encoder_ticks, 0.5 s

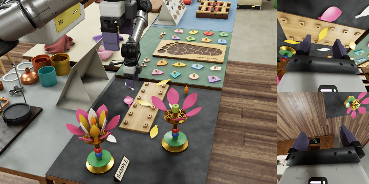R joints 111 64 -86 101 104 -110 40, 469 -389 649, 0 0 -100, 0 100 0, 94. L joints 46 45 -99 122 40 -76 87, 285 169 152, 1 0 -100, -1 100 0, 64. Torso joints 554. Base. Camera 761 -1086 975, -28 78 -55, 95 31 -5
3312,2780,1067,3199,3232,793,2500,94,2569,2558,924,3433,2508,1186,3037,64,554,0,0,2048

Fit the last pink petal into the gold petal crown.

3313,2779,1067,3198,3232,792,2499,94,2529,2557,772,3311,2379,1366,2706,64,553,0,0,2048
